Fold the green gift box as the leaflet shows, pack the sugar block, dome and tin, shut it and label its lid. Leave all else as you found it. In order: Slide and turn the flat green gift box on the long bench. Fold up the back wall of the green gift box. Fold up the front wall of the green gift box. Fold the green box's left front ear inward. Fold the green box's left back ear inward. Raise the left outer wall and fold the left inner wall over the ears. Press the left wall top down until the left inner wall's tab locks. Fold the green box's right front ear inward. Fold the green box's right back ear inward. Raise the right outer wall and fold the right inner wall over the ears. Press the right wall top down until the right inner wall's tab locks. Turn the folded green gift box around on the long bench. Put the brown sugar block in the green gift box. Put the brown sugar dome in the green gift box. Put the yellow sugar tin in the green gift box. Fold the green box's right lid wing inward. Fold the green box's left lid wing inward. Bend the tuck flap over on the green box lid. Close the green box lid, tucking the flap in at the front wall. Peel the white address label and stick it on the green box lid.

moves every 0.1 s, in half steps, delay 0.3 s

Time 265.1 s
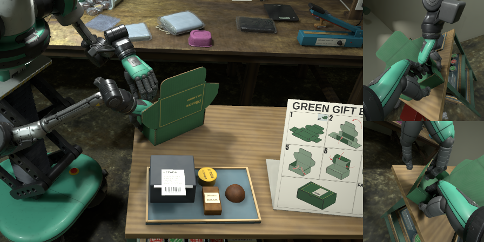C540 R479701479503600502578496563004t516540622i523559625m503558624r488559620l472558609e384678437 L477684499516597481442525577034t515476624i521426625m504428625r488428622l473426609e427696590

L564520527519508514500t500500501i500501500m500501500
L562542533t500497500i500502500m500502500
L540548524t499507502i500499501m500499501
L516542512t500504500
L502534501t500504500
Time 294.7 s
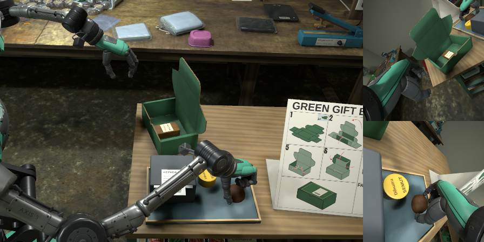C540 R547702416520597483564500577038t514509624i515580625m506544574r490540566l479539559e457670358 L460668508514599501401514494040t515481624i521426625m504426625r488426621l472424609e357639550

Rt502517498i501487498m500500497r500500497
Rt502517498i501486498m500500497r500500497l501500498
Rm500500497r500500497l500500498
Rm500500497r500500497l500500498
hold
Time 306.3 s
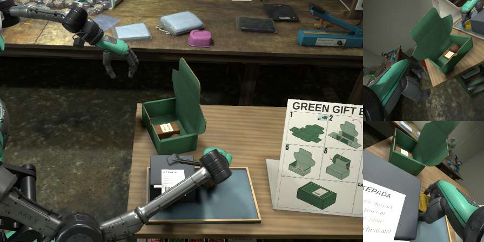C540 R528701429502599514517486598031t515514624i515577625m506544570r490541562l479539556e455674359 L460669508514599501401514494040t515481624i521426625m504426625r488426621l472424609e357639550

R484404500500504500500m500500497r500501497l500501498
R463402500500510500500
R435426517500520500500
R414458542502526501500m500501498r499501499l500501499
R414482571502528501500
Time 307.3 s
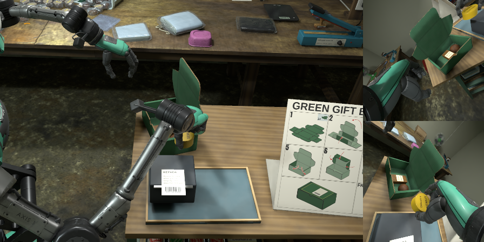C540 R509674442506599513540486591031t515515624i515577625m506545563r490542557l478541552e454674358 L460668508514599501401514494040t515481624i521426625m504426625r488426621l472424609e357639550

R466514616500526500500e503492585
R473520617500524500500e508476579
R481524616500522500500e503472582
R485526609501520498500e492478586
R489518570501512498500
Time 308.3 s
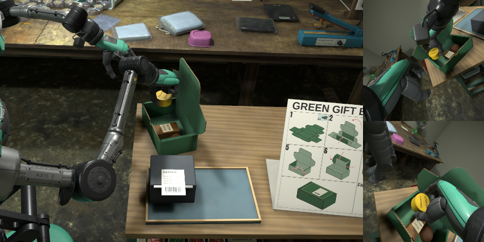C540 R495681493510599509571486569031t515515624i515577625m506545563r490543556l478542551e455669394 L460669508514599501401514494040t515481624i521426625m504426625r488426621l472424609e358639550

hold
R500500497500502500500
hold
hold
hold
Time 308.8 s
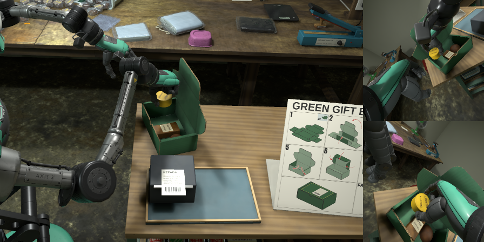C540 R495681493510599510571486569031t515515624i515577625m506545563r490543556l478542551e455669394 L460669508514599501401514494040t515481624i521426625m504426625r488426621l472424609e357639550

R500514500
R503530500
R503546500
R504550501
R504554501
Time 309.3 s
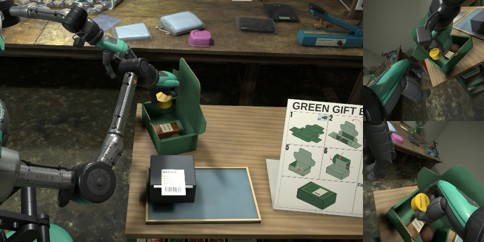C540 R495683492510599510571486569031t515515624i515577625m506545563r490543556l478542551e455670394 L460669508514599501401514494040t515481624i521426625m504426625r488426621l472424609e357639550

R503554500
R500544500
R500534500
R501524498
R501518496
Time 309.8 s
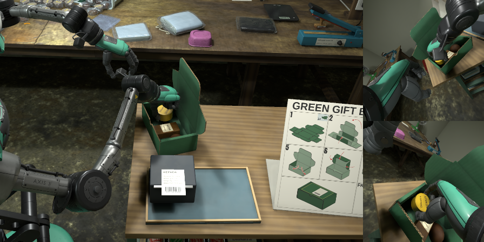C540 R496697492510599510571486569031t515515624i515577625m506545563r490543556l478542551e452675392 L460669508514599501401514494040t515481624i521426625m504426625r488426621l472424609e357639550

hold
hold
R500498500
hold
hold
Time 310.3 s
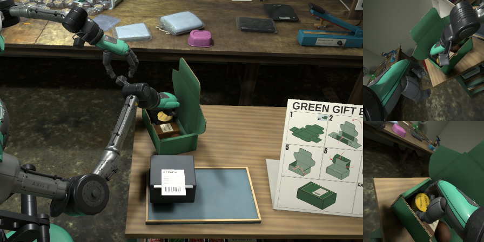C540 R496702492510599510571486569031t515515624i515577625m506545563r490543556l478542551e450677391 L461669508514599501401514494040t515481624i521426625m504426625r488426621l472424609e357639550

R500502500
R499506502
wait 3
R500502500t502511499i501490499
Rt500499500i500499500
Ri500501500
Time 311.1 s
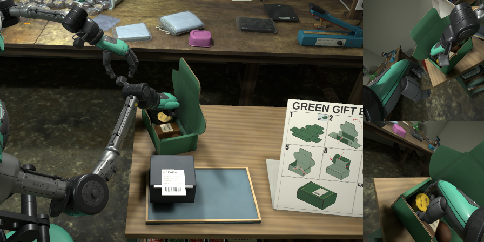C540 R496702492510599510571486569031t514515624i515577625m506545563r490543556l478542551e450677391 L460668508514599501401514494040t515481624i521426625m504426625r488426621l472424609e357639550

R500502500t500498500i500501500
Rt500498500i500501500
Rt500497500i500502500
Rt500495500i500505500m500499504r500500503l500499503
Rt501495500m500500506r500499504
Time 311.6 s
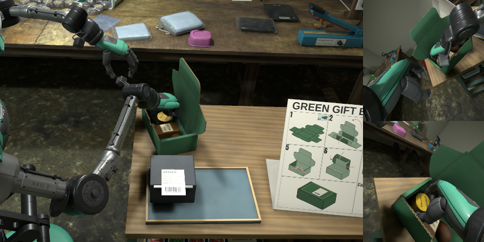C540 R496702492510599510571486569034t514513624i515580625m506545563r490543556l478542551e450677391 L460669508514599501401514494040t515481624i521426625m504426625r488426621l472424609e357639550

Rt501495500m500500506r500498507l501498506
Rt502495500m500500506l500499503
Rm500499505r500501503l500500503
Rr500500502l500500502
R500492500t501497501m500500502r500500502
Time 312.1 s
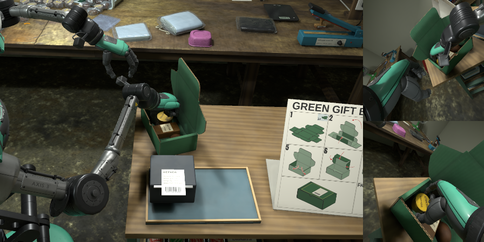C540 R496702492510599510571486569040t514510624i515584625m506544569r490541562l478540556e450677391 L460669508514599501401514494040t515481624i521426625m504426625r488426621l472424609e357639550

R500476500
R498454499t500500501r500499501l501500501
R496436499t500503500r500499501
R491420498e520470507
R485406495t499502499l500499501
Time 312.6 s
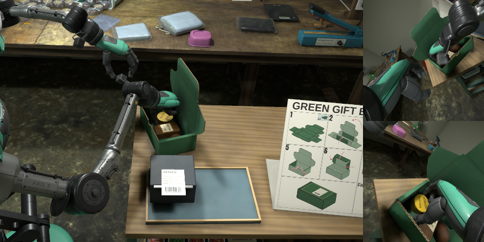C540 R496699492510599510571486569043t516506625i515584625m506544574r490541565l478540558e451677391 L461669508514599501401514494040t515481624i521426625m504426625r488426621l472424609e357639550

R487422494
R493460496
hold
R500500500
hold
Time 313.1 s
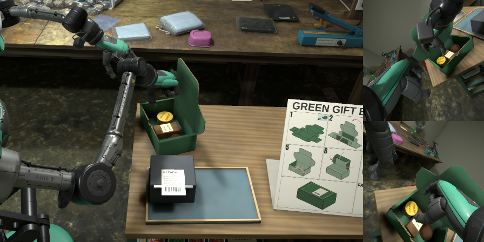C540 R494680491510599510571486569040t515509624i515585625m506544574r490540566l479539560e455670393 L460668508514599501401514494040t515481624i521426625m504426625r488426621l472424609e357639550

hold
R498496472496512505500t500503500i500497500 Lt500498500i500502500m500502500r500502500l500501500
R499492443495524509500t500505500i500495500 Lt501495500m500501500
R499490428494528510500i500495500e509500468 Lt500498500m500501500
R499492428492530512500t500504500i500495500e521484460 L505500491m500501500l500501500
R498490429492530512500t500501500i500498500e528470455 L530510460499492504500
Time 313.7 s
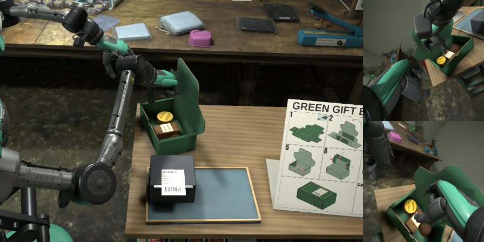C540 R494679488509599508575488565038t515510624i515583625m506544574r490540566l479539560e455670393 L460669508514599501401514494038t515480624i521427625m504427625r488427621l472424609e357639550

R503492423497526513500t501508499i501492499m500500498r500500499l500500499e522478447 L558522424498486509500
R524490393517516520500t500500501i500499500m499500500r500501500l501500500 L572528408498482511500
R543490362540506527500t500507500i500493500m500500499r500500499l500500499 L566530415499482510500
R547490355554500529500t500498500i500503500m500500501r500500501l500500501 L553530427492486501500
R541490371557500529500t500499500i500503500 L541532440482492490500
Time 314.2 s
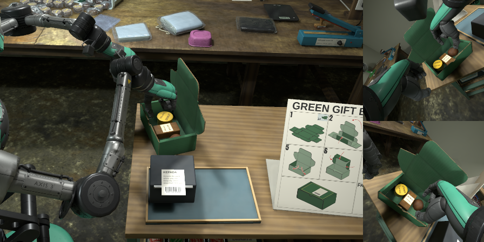C540 R494677469500600504589499545027t515518624i516574625m506544573r490540566l478539559e460667382 L468671498510600500401510488036t515479624i521428625m504428625r488427621l472425609e371646549

R534494403557502526500 L533538459472500478500
R535500430557502526500 L524540473467504471500
R551508454557506526500l500500499 L512526486477504478500
R569510472557508526500 L504508495
R584512491558510524500
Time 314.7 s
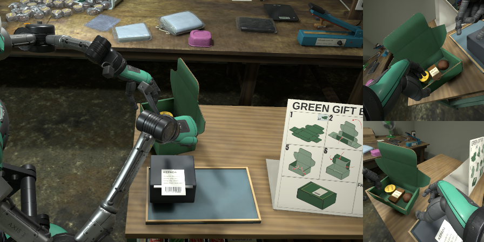C540 R504674439477584550590499543029t515517624i515577625m506544574r490540566l478539560e448678350 L481680482516598486403513479036t515479624i521428625m504428625r488427621l472425609e389657540

R593514506557508523500
R594514526544506520500
R591512545531504513500
R588510566520502507500
R585510579516502506500
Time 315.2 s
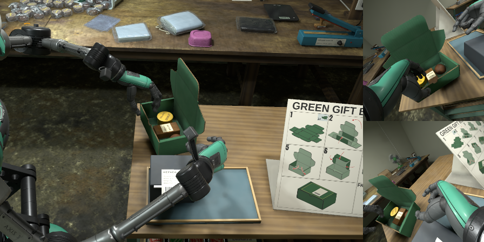C540 R523676437467542584593500537029t515516624i515577625m506544574r490540566l478539559e442686354 L482682480523595480404518479036t515479624i521428625m504428625r488427621l472425609e384660541

R558506564 L500500500
R525502532502500501500
hold
hold
hold
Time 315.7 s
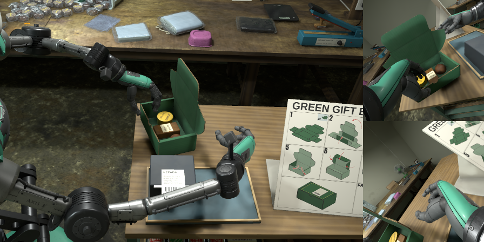C540 R542678452465525590593500536029t515516624i515577625m506544574r490540566l478539559e455675375 L482683480523595479404518479036t515479624i521428625m504428625r488427621l472425609e384660541

hold
hold
R497498503
hold
R499498502
